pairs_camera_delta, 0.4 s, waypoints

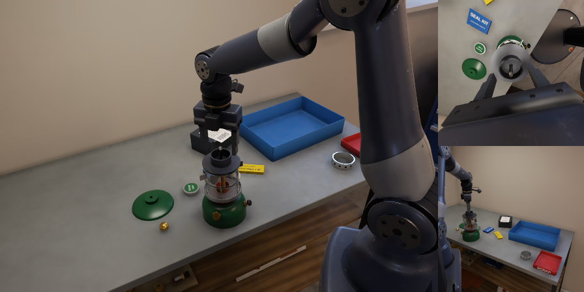R 3 3 817, 6 82 57, 93 16 -33, 70. Base. Camera 710, -6 -82 -57

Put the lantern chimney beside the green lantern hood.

position x=+2 y=+22 z=+16 rotation rx=-0.1 ry=+0.0 rz=-0.2 grip=-21 | base forward=+0 left=+0 turn_left=+0.0
